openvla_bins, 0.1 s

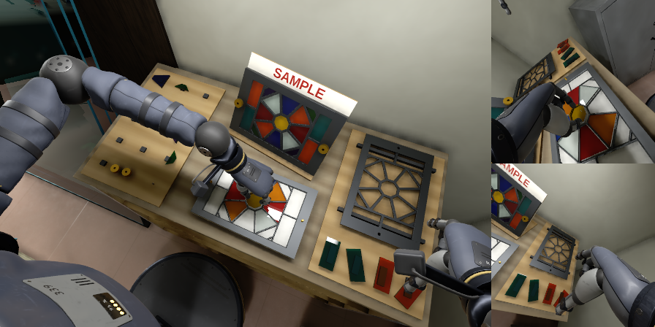R 289 147 429, 3 42 91, 54 -77 34, 72, tips 15 -12 123, 15 106 124, 6 44 74, -10 40 66, -21 39 60. L 22 90 685, 0 46 89, -91 -36 19, 13, tips 15 -29 124, 15 -69 125, 7 -45 63, -10 -42 56, -22 -42 51. Base. Camera 708, -3 -42 -91

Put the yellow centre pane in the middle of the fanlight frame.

128 128 128 128 128 128 190 128 128 128 128 128 128 128 128 128 128 128 128 128 128 128 129 130 130 128 128 128 0 128 128 128 128 128 128 128 128 128 128 128 128 128 128 128 128 128 128
